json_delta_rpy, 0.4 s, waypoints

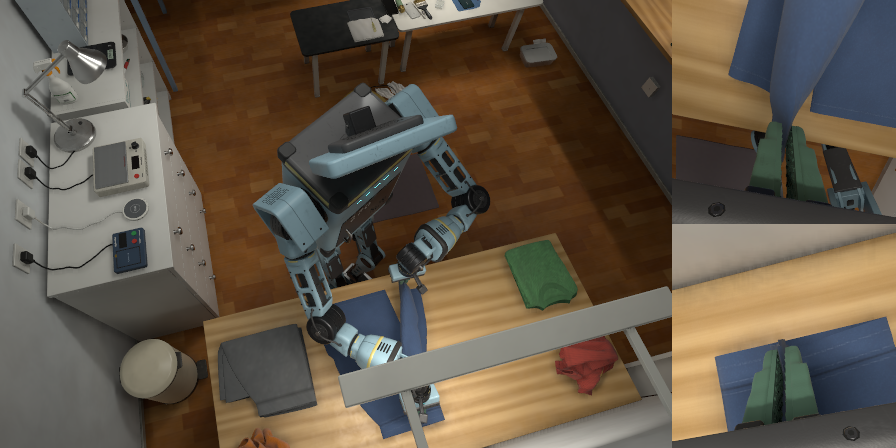R 625 -322 874, 43 -25 -87, -51 -86 0, 5. L 296 -39 926, 0 1 -100, -51 -86 -1, 6. Base. Camera 498 -555 2414, -31 30 -90, 70 71 -1

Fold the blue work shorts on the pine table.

{"right": {"position": {"x": 2.4, "y": 3.8, "z": -0.1}, "rotation": {"roll": 0.3, "pitch": -0.5, "yaw": 0.1}, "grip": 0.01}, "left": {"position": {"x": -0.3, "y": 0.7, "z": 0.3}, "rotation": {"roll": -0.1, "pitch": -0.3, "yaw": 0.1}, "grip": 0.07}, "base": {"forward": -1.6, "left": -2.2, "turn_left": 0.0}}
